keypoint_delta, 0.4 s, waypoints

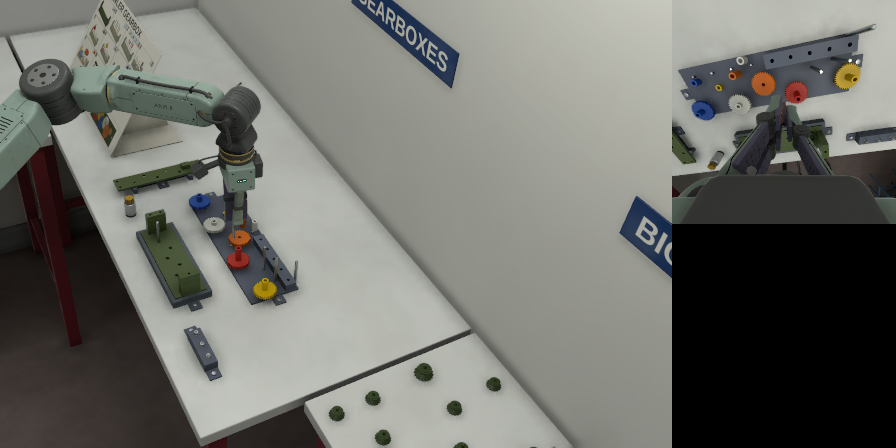R -107 1000 1144, 1 100 1, 31 1 -95, 4. Base. Camera 1921, 6 66 75, 100 -9 0

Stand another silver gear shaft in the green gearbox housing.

R406518499506500497492500504 B500500500
